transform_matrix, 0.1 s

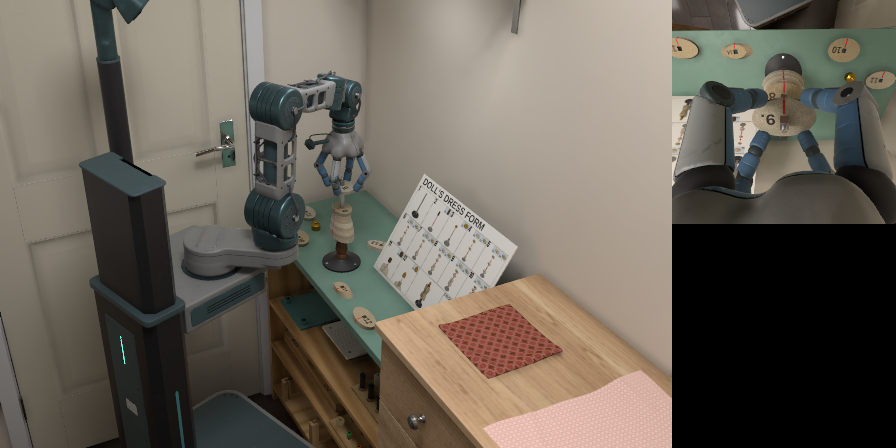R 455 -74 254, 0 1 -100, 91 42 0, 60, tips 0 -39 157, 40 0 157, 0 40 157, -40 0 158. Base. Camera -1000 -1467 1300, 62 60 -50, 70 -71 0
matrix: -0.421 0.907 -0.001 0.455 0.907 0.421 0.009 -0.074 0.009 0.003 -1.000 0.254; gripper: 0.060; thumb: 0.000 -0.039 0.157; index: 0.040 0.000 0.157; middle: 0.000 0.040 0.157; ring: -0.040 0.000 0.158
base: 0.000 0.000 0.000

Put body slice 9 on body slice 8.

matrix: -0.413 0.911 0.000 0.455 0.911 0.413 0.010 -0.074 0.009 0.004 -1.000 0.219; gripper: 0.045; thumb: 0.000 -0.029 0.154; index: 0.024 0.000 0.153; middle: 0.000 0.025 0.153; ring: -0.024 0.000 0.153
